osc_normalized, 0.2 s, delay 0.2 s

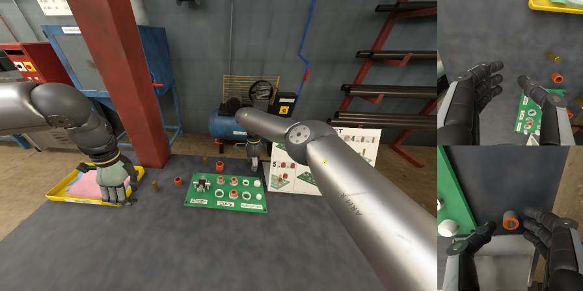R 696 -120 22, 0 -15 -99, 100 0 0, 42, tips 0 -30 145, 23 29 146, 0 29 147, -23 29 146. L 388 318 155, 0 0 -100, 100 1 0, 23, tips 0 21 145, 23 -19 146, 0 -19 146, -23 -19 146. Base. Head 6 37. Camera 142 10 559, 79 8 -61, 10 -100 0

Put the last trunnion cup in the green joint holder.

[0.002, -0.002, -0.004, 0.000, 0.000, 0.000, 0.34, 0.000, 0.007, 0.002, 0.000, 0.000, 0.000, 0.000, 0.000, 0.000, 0.000, 0.000, 0.000, 0.000, 0.000, 0.000, 0.000, 0.000, 0.000, 0.63, 0.000, 0.000, 0.000, 0.000, 0.000, 0.000, 0.000, 0.000, 0.000, 0.000, 0.000, 0.000, 0.000, 0.000, 0.000, 0.000, 0.000]
